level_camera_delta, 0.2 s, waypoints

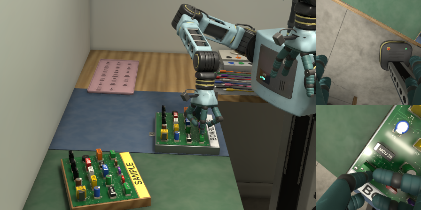R 174 687 1368, 0 96 -27, -58 22 78, 0, tips 1 0 132, 19 13 106, -19 13 105, -19 -13 106. L 356 400 1083, 0 100 0, -44 0 90, 112, tips 19 66 131, 19 -66 131, -19 -66 131, -19 66 131. Base. Camera 755, 2 40 91, 100 -5 0

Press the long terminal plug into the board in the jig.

R498514501501500500500t500500500i500500500m500500500r500501499 L500500500500500500500 B500500500
